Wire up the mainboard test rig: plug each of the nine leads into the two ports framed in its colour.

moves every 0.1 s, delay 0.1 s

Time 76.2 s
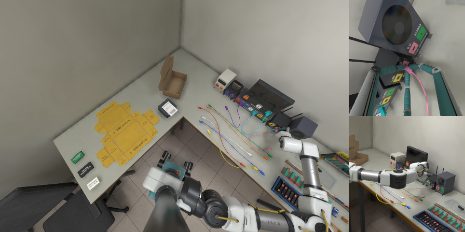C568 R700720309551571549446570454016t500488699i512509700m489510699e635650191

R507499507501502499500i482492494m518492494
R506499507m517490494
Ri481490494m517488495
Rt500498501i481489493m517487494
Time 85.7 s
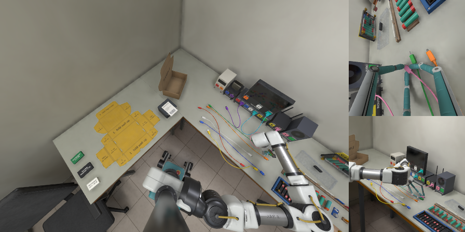C568 R681728273571569486432572513019t500482699i513508698m487509699e636649198

Ri500504500
R496497500i501503501m502501499
R492493501m501501499
R489489503i502503501m500501500
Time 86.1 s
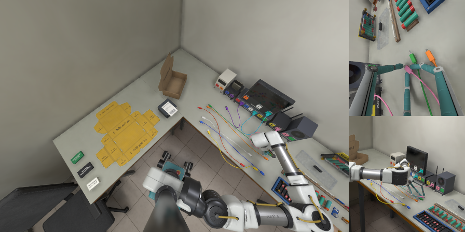C568 R680727273571569486432572513022t500481699i514510699m487510698e636649198

R487486504i501502501
R487486504i501501501m498500501
R487487503i501498500m497500501
R490490502
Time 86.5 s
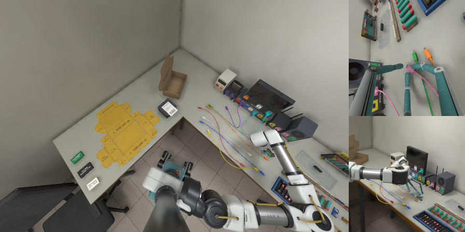C568 R676724274571569486432572513024t500481699i516512700m485510699e636648199

hold
hold
hold
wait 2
R496499498500494501500
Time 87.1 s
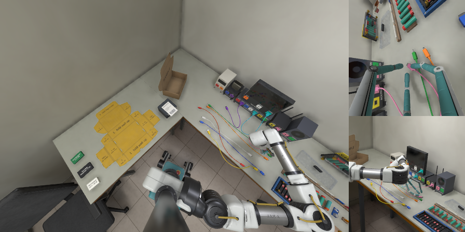C568 R675722274571569486432572513025t500481699i516510699m484510699e636648199

R492498497500487501500
R488498496501485500500
R486497497501487500500
hold
